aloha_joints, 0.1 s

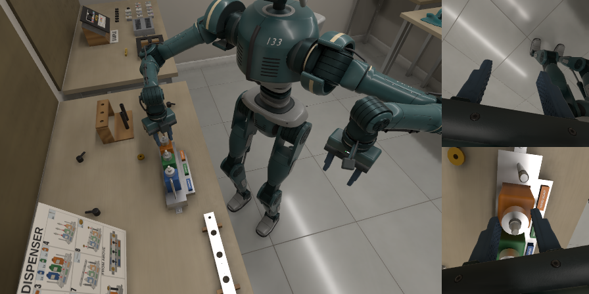R joints 59 40 -68 105 68 -97 159, 437 -166 957, -1 0 -100, -98 17 0, 40. L joints 122 105 -104 132 -84 108 -150, 258 409 1109, 0 -1 -100, 0 -100 1, 60. Torso joints 485. Base. Camera 771 486 1687, -47 -48 -74, -70 71 -2
[2.135, 1.832, -1.823, 2.312, -1.465, 1.881, -2.623, 0.54, 1.033, 0.692, -1.188, 1.827, 1.184, -1.693, 2.777, 0.37, 0.485, 0.000, 0.000, 0.000]

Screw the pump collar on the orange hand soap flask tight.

[2.134, 1.832, -1.823, 2.312, -1.465, 1.881, -2.623, 0.54, 1.053, 0.698, -1.215, 1.828, 1.196, -1.677, 2.479, 0.37, 0.485, 0.000, 0.000, 0.000]
